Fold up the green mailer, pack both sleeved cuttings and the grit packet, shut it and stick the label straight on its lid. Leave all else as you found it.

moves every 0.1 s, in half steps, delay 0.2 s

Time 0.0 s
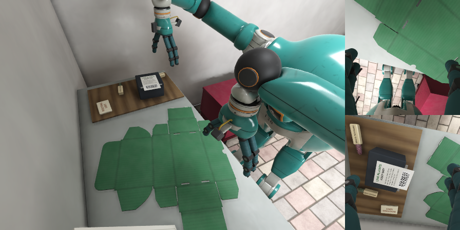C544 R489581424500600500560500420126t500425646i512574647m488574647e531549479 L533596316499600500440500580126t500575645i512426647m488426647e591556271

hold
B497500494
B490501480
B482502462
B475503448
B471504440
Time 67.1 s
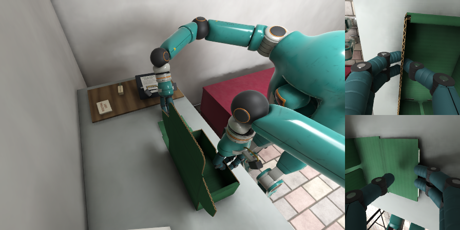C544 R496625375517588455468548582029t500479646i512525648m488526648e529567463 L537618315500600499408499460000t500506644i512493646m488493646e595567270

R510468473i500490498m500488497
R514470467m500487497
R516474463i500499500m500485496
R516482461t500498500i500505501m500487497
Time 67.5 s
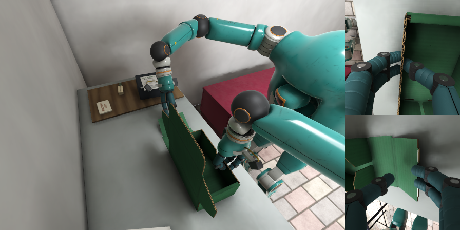C544 R496619373517587455468548581027t500479646i512521647m488525648e529565461 L537618315500600499408499460000t500506644i512493646m488493646e595567270

R514492467i500506501m500492498
R505496484t500497500i500507501m500502500
R494486508t500493500i500509501m500513502
R488482531t500498500i500503500m500510502
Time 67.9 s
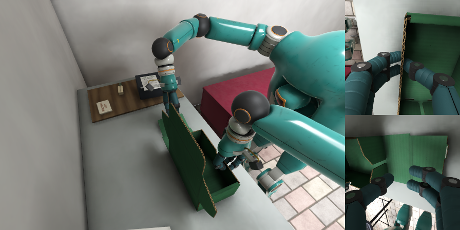C544 R500613366518587454468549581021t500478646i512519646m488513645e528563457 L537618315499600500408499460000t500506644i512493646m488493646e595567270

R483500549t500494500i500506500m500513502
R485530557
R497558548i500504500
R506566532e510518531
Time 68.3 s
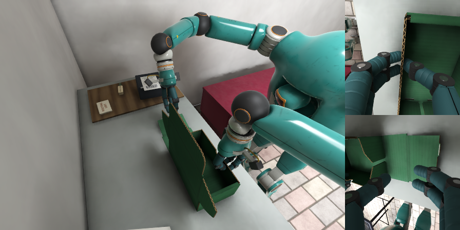C544 R498611371517587454468550581033t500473646i512525647m488523646e529563461 L537618315499600500408499460000t500506644i512493646m488493646e595567270

R507546516e505510516
R502518504e502502506
hold
hold
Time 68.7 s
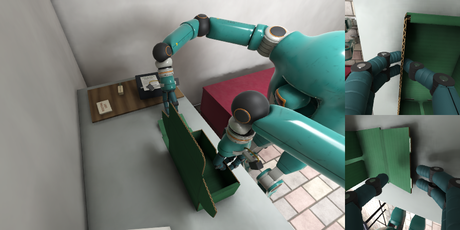C544 R498622379518587454468550581042t500470646i512529647m488529647e531566468 L537618315499600499408499460000t500506644i512493646m488493646e595567270

R505514486
R514526471
R520522457
R519508449
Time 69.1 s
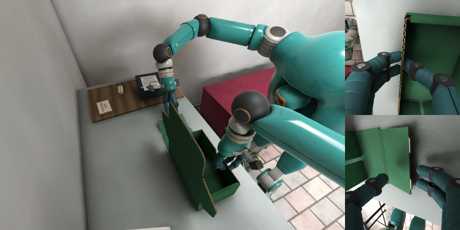C544 R498623379517587453468550581042t500470646i512529647m488529647e531566467 L537618315499600499408499460000t500506644i512493646m488493646e595567270

R517500451498500498500
R514498461496500498500
R509492475494500498500
R503482490494500498500
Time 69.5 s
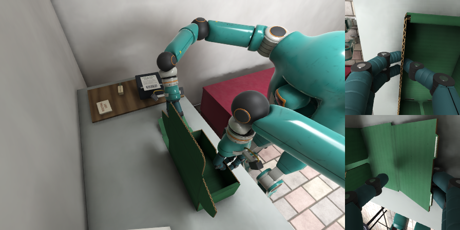C544 R503626368518587453468550580042t500470646i512529647m488529647e528568461 L537618315499600499408499460000t500506644i512493646m488493646e595567270

R500468496494500498500
R502454494492500496500
R505442484490500497500
R511436475488500499500m500499499
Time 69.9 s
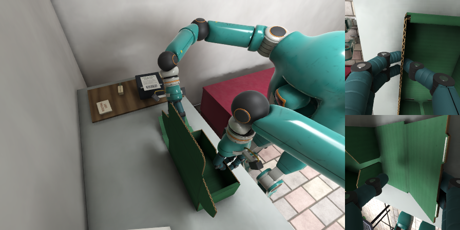C544 R504622365519584450469554578042t500470646i512529647m488529647e528568460 L537618315500600499408499460000t500506644i512493646m488493646e595568270

R516438465486500501500e502478498
R518444459486500505500i500499499
R521452453490498509500
R523460449495498510500t500499500i500500499
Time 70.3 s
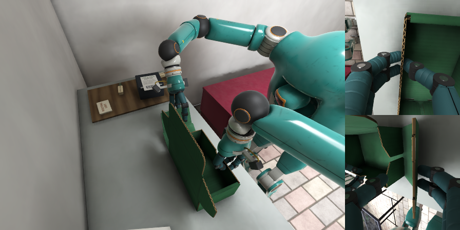C544 R507609359520579442469561573043t500470646i512530647m488530647e529564461 L537618315500600499408499460000t500506644i512493646m488493646e595567270

R525472442497500510500 Lt500474484i500522488m500523487
R527482440501502510500t500497499i500502500m500502500
R526498438507502510500
R523512441512502507500t500496500i500504501m500504500
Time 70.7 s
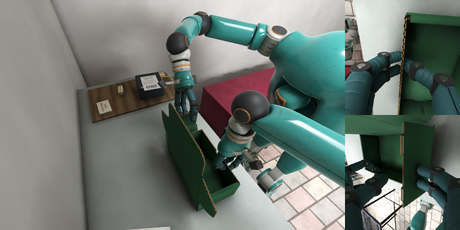C544 R511600349514578439464562570043t500469646i512530646m488530646e528560455 L537618315499600499408499460000t500506644i512493646m488493646e595567270

R517526453514502505500t500497500i500504500m500504500
R510532467512502505500t500496500i500505500m500506500e499488454
R505534482510502503500t500496500i500504500m500506500
R502530492t500496500i500504500m500508501
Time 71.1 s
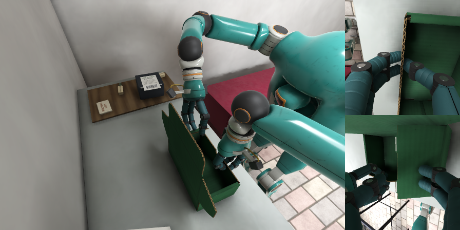C544 R516602337509583445462554575050t500466645i512533647m488533646e526557443 L537618315499600499408499460000t500506644i512493646m488493646e595567270

R500522498502500502500t500496500i500504500m500510501
R496508504500500500500t500496500i500504500m500511501
R489486523490498497500t500495500i500505500m500514501
R481472547479498491500t500497500m500513500
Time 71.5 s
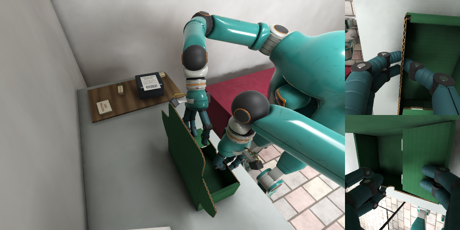C544 R518607334507586449461549578058t500461645i512537646m488535646e526557438 L537618315499600499408499460000t500506644i512493646m488493646e595567270

R470470570473496488500t500495500i500506500m500515500
R465478582471496484500
R455498585475496477500t500493500i500507500m500512499
R446518577478496473500t500495500m500506499
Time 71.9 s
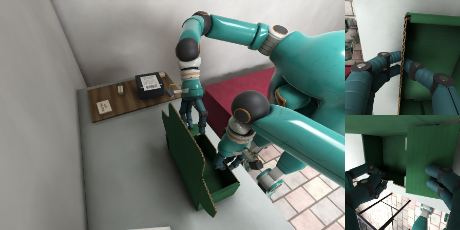C544 R514602342512579439463560571070t500457645i512542646m488547646e527559450 L537618315499600499408499460000t500506644i512493646m488493646e595567270

R437536554481498475500t500494500i500506500m500499500
R434546528483500479500t500495500i500505500
R438554504485500485500t500493500i500507500m500499501
R445556487487500491500t500495500i500505500
